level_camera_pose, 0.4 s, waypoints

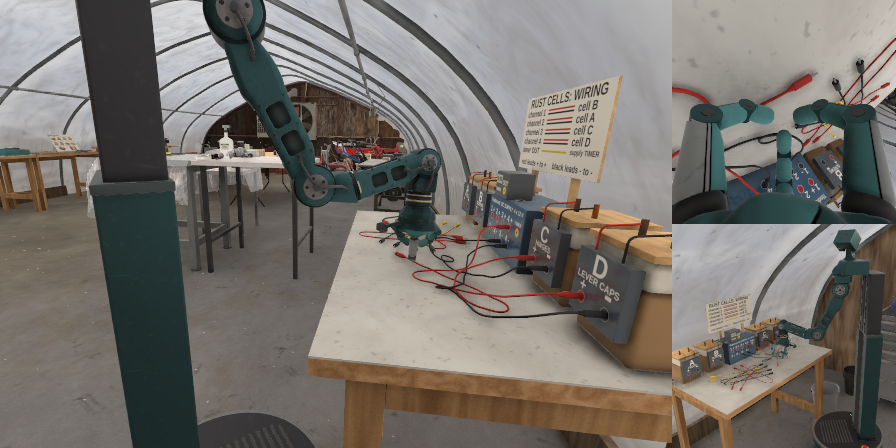R 216 286 860, 13 84 54, 24 -55 80, 25, tips 0 -21 136, 18 10 137, -18 11 137. Base. Camera 327, 1 25 97, 100 -2 0
R554571465513584554524445580025t500500500i500500500m500500500 B500500500

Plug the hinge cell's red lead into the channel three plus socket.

R549578474502585553533449580025t500500501m499501500
